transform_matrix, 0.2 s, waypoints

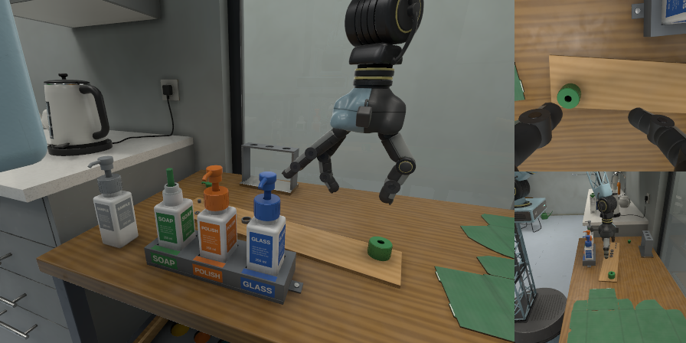R 611 -214 161, 0 1 -100, 15 99 1, 71, tips 0 -53 176, 30 125 157, 0 41 178, -30 124 157. Base. Camera 130 -193 339, 89 33 -32, 35 -94 0
matrix: -0.989 0.146 0.001 0.611 0.146 0.989 0.014 -0.214 0.001 0.014 -1.000 0.161; gripper: 0.071; thumb: 0.000 -0.053 0.176; index: 0.030 0.125 0.157; middle: 0.000 0.041 0.178; ring: -0.030 0.124 0.157
base: 0.000 0.000 0.000

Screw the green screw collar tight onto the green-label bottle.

matrix: -0.998 0.060 0.010 0.624 0.060 0.998 0.008 -0.250 -0.010 0.009 -1.000 0.116; gripper: 0.059; thumb: 0.000 -0.043 0.176; index: 0.030 0.126 0.157; middle: 0.000 0.038 0.178
